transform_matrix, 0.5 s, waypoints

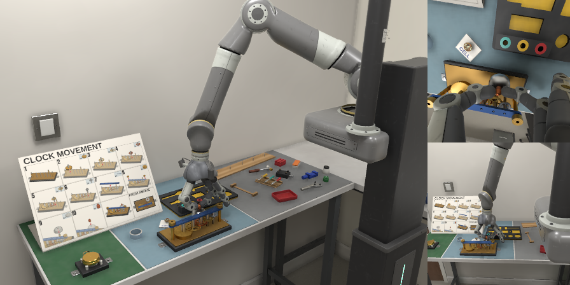R 347 437 926, -6 8 -99, 14 -99 -9, 10, tips 0 -18 157, 30 114 166, 0 15 160, -30 106 171. Camera -691 1082 1599, 78 -53 -34, -56 -83 0
matrix: 0.988 0.145 -0.057 0.347 0.149 -0.985 0.085 0.437 -0.044 -0.092 -0.995 0.926; gripper: 0.010; thumb: 0.000 -0.018 0.157; index: 0.030 0.114 0.166; middle: 0.000 0.015 0.160; ring: -0.030 0.106 0.171

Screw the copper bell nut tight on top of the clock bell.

matrix: 0.987 0.148 -0.058 0.348 0.153 -0.985 0.084 0.437 -0.044 -0.092 -0.995 0.926; gripper: 0.015; thumb: 0.000 -0.022 0.157; index: 0.030 0.113 0.166; middle: 0.000 0.018 0.160
